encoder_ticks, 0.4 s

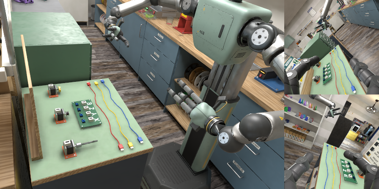R joints 11 84 -33 91 -38 78 91, 427 -352 264, 8 99 -8, 87 -3 49, 60, tips 0 -46 145, 23 103 129, 0 32 147, -23 103 129. L joints 17 71 -19 98 -67 62 65, 429 260 290, -6 -99 -13, -66 14 -74, 60, tips 0 46 145, 23 -101 130, 0 -32 147, -23 -101 130. Torso joints 848. Base. Camera 942 749 755, -45 -69 -56, -88 45 15
2176,3007,1672,3080,1618,2934,3080,60,0,-46,145,23,103,129,0,32,147,-23,103,129,2242,2853,1829,3166,1283,2750,2787,60,0,46,145,23,-101,130,0,-32,147,-23,-101,130,848,0,0,2048

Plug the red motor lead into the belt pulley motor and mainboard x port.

2505,2983,1368,3046,1467,2942,2905,36,0,-31,145,23,103,129,0,21,147,-23,103,129,2346,2847,1725,3136,1227,2750,2689,36,0,31,145,23,-103,129,0,-21,147,-23,-103,129,848,0,0,2048
